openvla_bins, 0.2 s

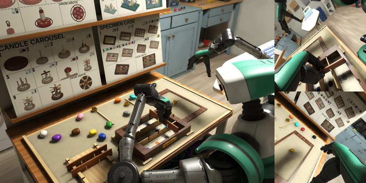R 311 -103 1227, -2 86 51, -72 -37 59, 96, tips 15 -12 123, 21 106 124, 4 106 125, -13 107 122, -28 104 102. L 115 120 1068, 2 83 56, -71 40 -58, 0, tips 15 -39 124, 24 -52 126, 6 -54 125, -10 -43 56, -22 -42 50. Base. Camera 709, 1 -86 -50

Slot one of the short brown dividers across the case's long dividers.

128 128 128 128 128 128 255 128 128 128 128 128 128 128 128 128 128 128 128 128 128 128 129 129 129 127 131 127 0 128 128 128 128 128 128 128 128 128 128 128 128 128 128 128 128 128 128
